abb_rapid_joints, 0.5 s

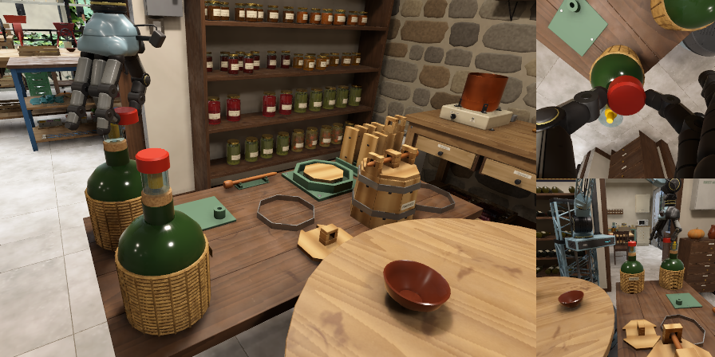R joints 16 35 52 101 -32 60 -135, 667 237 335, 1 0 -100, -100 -4 -1, 41, tips 0 -33 175, 30 97 176, 0 32 177, -30 103 173. Torso joints 540. Base. Camera 129 -244 517, 86 27 -44, 32 -95 5
MoveAbsJ [16.3,35.3,52.2,101.0,-32.3,59.5,-134.7], vmax, fine, tool0;
g_MoveTo 40.8;
Set_thumb [0.0,-32.5,174.8];
Set_index [30.3,97.0,175.7];
Set_middle [0.0,31.6,177.2];
Set_ring [-30.3,103.2,173.3];
Set_torso [540.1];
Set_base [0.0,0.0,0.0];

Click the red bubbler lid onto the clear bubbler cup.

MoveAbsJ [9.2,38.6,50.8,93.9,-33.0,63.4,-131.3], vmax, fine, tool0;
g_MoveTo 26.0;
Set_thumb [0.0,3.7,159.2];
Set_index [30.3,96.5,175.9];
Set_middle [0.0,-23.7,148.1];
Set_ring [-30.3,108.5,169.5];
